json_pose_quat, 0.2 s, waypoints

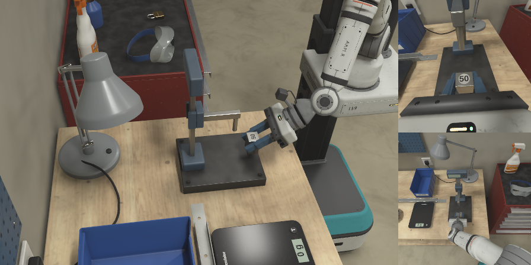R 410 -468 81, -1 -83 -56, -100 1 1, 35. Camera 1222 -734 931, -71 12 -70, 14 99 2
{"arm": {"position": [0.410, -0.468, 0.081], "rotation": [0.334, 0.625, -0.626, 0.327], "gripper": 0.035}}

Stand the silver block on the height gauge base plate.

{"arm": {"position": [0.410, -0.487, 0.079], "rotation": [0.336, 0.621, -0.629, 0.327], "gripper": 0.000}}
